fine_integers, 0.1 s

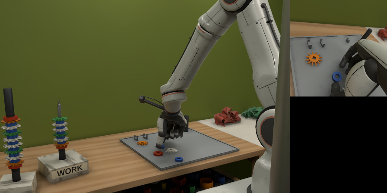R 633 31 19, 14 16 -98, 74 -67 0, 30, tips 23 31 157, 23 102 158, 9 62 105, -14 57 93, -30 55 85. Base. Camera -384 588 448, 89 -42 -19, -43 -90 -1
63305,3077,1930,-27738,-12355,-2935,3000,2300,3063,15663,2284,10221,15838,903,6166,10526,-1372,5696,9349,-3030,5498,8457,0,0,0

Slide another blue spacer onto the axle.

63334,3113,1986,-27777,-12367,-2952,3022,2244,3003,15693,2282,10235,15843,905,6237,10454,-1378,5686,9351,-3029,5589,8395,23,-23,-1
